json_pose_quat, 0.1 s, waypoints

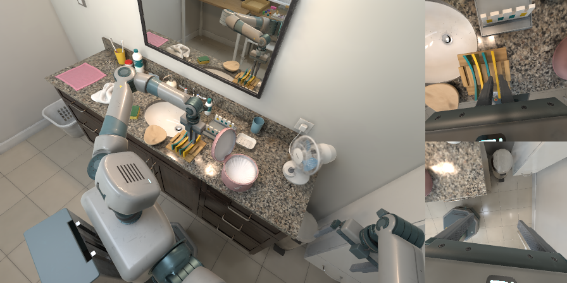R 509 -513 253, 0 0 -100, 0 -100 0, 128. L 500 254 90, 0 0 -100, 24 -97 0, 17. Base. Camera 62 -258 984, 47 39 -80, 74 -67 10
{"right": {"position": [0.509, -0.513, 0.253], "rotation": [0.001, -1.000, 0.000, 0.001], "gripper": 0.128}, "left": {"position": [0.500, 0.254, 0.090], "rotation": [0.001, -0.993, -0.122, 0.000], "gripper": 0.017}, "base": [0.000, 0.000, 0.000]}

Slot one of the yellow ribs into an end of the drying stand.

{"left": {"position": [0.499, 0.254, 0.064], "rotation": [-0.002, -0.993, -0.117, 0.001]}}
